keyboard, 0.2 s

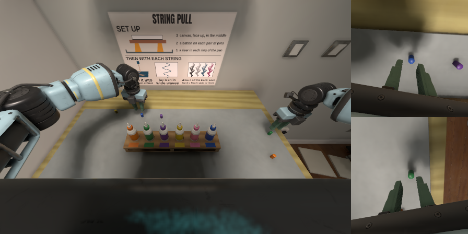R 493 473 327, -1 100 0, 100 1 9, 28. L -203 473 455, -1 100 1, 98 1 -17, 28. Base. Head 0 50. Camera 1408, 0 77 64, 100 0 0

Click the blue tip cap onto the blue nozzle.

L> d3 f12 s3
